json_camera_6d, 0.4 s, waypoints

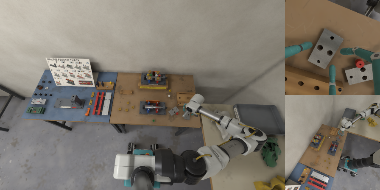R 401 170 1188, 1 45 89, -98 -20 11, 62, tips 0 -59 199, 23 14 199, -23 13 199. Base. Camera 1172, -1 -45 -89
{"arm": {"position": [0.401, 0.170, 1.188], "rotation": [-0.222, 0.870, -0.440, -0.975, -0.195, 0.106], "gripper": 0.062, "thumb": [0.000, -0.059, 0.199], "index": [0.023, 0.014, 0.199], "middle": [-0.023, 0.013, 0.199]}, "base": [0.000, 0.000, 0.000]}

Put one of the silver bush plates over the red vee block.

{"arm": {"position": [0.402, 0.180, 1.208], "rotation": [-0.222, 0.869, -0.442, -0.975, -0.195, 0.105], "gripper": 0.062, "thumb": [0.000, -0.058, 0.199], "index": [0.023, 0.014, 0.199], "middle": [-0.023, 0.013, 0.200]}, "base": [0.000, 0.000, 0.000]}
